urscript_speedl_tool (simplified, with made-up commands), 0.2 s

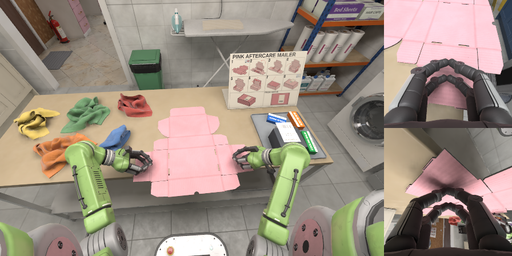R 209 665 353, -48 79 39, -62 2 -79, 0, tips 17 -7 146, 18 2 145, -18 5 146, -18 -4 146. L -198 663 323, 73 66 16, 20 1 -98, 0, tips 18 7 146, 18 -6 146, -18 -8 145, -18 5 145. Base. Head -3 52. Camera 1512, 0 78 62, 100 0 0

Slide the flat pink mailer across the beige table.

right: speedl(in_tool([0.003, 0.005, -0.002, 0.00, 0.00, 0.00]), a=5)
right: rq_move(255)
right: set_thumb([0.000, 0.000, 0.000])
right: set_index([0.000, 0.000, 0.000])
right: set_middle([0.000, 0.000, 0.000])
right: set_ring([0.000, 0.000, 0.000])
left: speedl(in_tool([0.000, -0.002, -0.001, 0.00, 0.00, 0.00]), a=5)
left: rq_move(255)
left: set_thumb([0.000, 0.000, 0.000])
left: set_index([0.000, 0.000, 0.000])
left: set_middle([0.000, 0.000, 0.000])
left: set_ring([0.000, 0.000, 0.000])
set_base([0.000, 0.000, 0.00])
set_head([0.00, 0.00])
